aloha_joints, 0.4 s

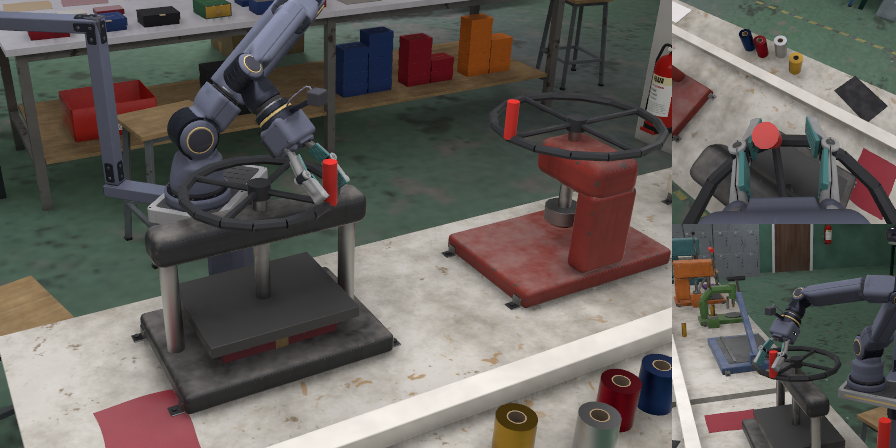R joints 45 -46 64 132 88 73 88, 302 339 354, 15 69 -71, 98 -22 0, 55. Camera 1454 717 934, -84 -27 -47, -31 95 1
[0.794, -0.798, 1.111, 2.304, 1.531, 1.280, 1.530, 0.57]

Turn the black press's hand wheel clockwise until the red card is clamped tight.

[0.792, -0.797, 1.110, 2.304, 1.529, 1.280, 1.530, 0.78]
